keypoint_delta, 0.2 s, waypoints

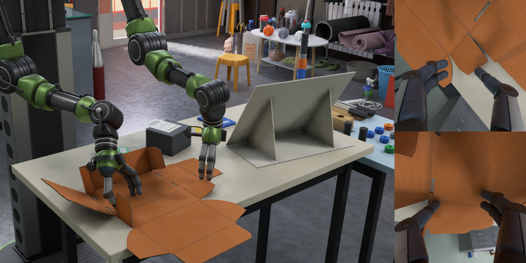R -170 733 1277, 40 91 -11, 38 -5 92, 76, tips 0 -47 145, 12 46 146, -12 46 147. L 52 701 1376, -9 89 -46, 19 47 87, 49, tips 0 36 147, 12 -31 146, -12 -30 146. Base. Camera 1555, 1 38 92, 100 -3 0

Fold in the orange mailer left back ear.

R500509501496501495500501503t500498500i500503501m500500500 L489480491495492484501507513t500492498i500500500m500500500 B500500500
